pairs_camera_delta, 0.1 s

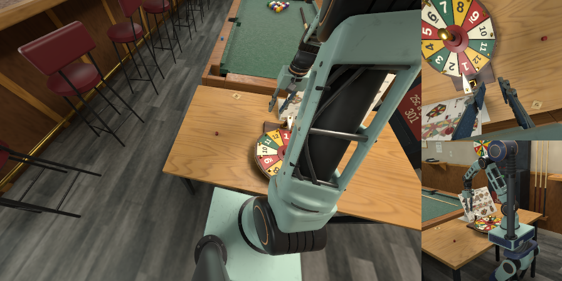R 303 -149 645, 1 51 86, -98 -18 11, 37. Base. Camera 660, 0 -52 -86

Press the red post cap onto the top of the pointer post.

position x=-61 y=+11 z=+11 rotation rx=-0.1 ry=-0.3 rz=-0.1 | base forward=+0 left=+0 turn_left=+0.0
